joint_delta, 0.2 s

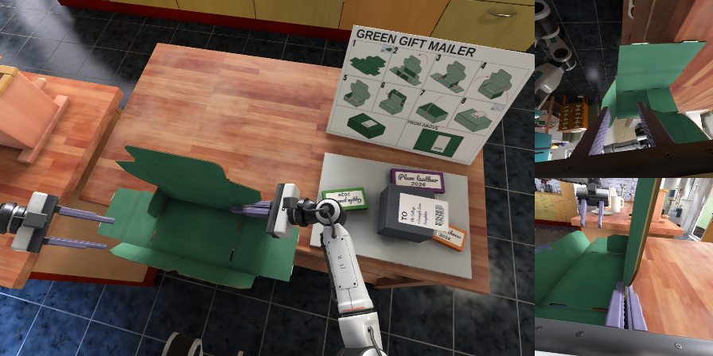R joints 63 26 -63 53 -51 69 -83, 587 -25 883, -2 92 -39, 100 0 -5, 2. L joints 48 79 -53 98 -46 67 -78, 438 272 922, 13 -79 -59, 99 15 1, 53. Torso joints 317. Base. Camera 401 -195 1614, 36 14 -92, 23 -97 -5

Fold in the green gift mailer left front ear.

R502500496501494499501498 L475574502564517510469500 B500500500
